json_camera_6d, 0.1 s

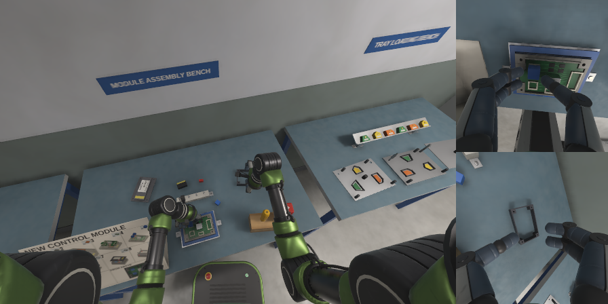R 91 106 877, -17 -1 99, 14 -99 1, 38, tips 0 -28 129, 12 27 131, -12 27 131. L -180 327 865, -6 61 79, 97 -15 19, 29, tips 0 24 146, 12 -22 147, -12 -23 147. Base. Camera 968, 0 -58 -82
{"right": {"position": [0.091, 0.106, 0.877], "rotation": [-0.976, -0.138, -0.171, 0.138, -0.990, 0.014], "gripper": 0.038, "thumb": [0.000, -0.028, 0.129], "index": [0.012, 0.027, 0.131], "middle": [-0.012, 0.027, 0.131]}, "left": {"position": [-0.180, 0.327, 0.865], "rotation": [-0.236, -0.775, 0.587, 0.970, -0.149, 0.193], "gripper": 0.029, "thumb": [0.000, 0.024, 0.146], "index": [0.012, -0.022, 0.147], "middle": [-0.012, -0.023, 0.147]}, "base": [0.000, 0.000, 0.000]}

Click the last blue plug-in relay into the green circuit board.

{"right": {"position": [0.091, 0.106, 0.877], "rotation": [-0.976, -0.138, -0.171, 0.138, -0.990, 0.014], "gripper": 0.038, "thumb": [0.000, -0.028, 0.130], "index": [0.012, 0.027, 0.131], "middle": [-0.012, 0.027, 0.131]}, "left": {"position": [-0.172, 0.318, 0.864], "rotation": [-0.210, -0.784, 0.584, 0.976, -0.130, 0.177], "gripper": 0.032, "thumb": [0.000, 0.026, 0.146], "index": [0.012, -0.024, 0.147], "middle": [-0.012, -0.024, 0.146]}, "base": [0.000, 0.000, 0.000]}
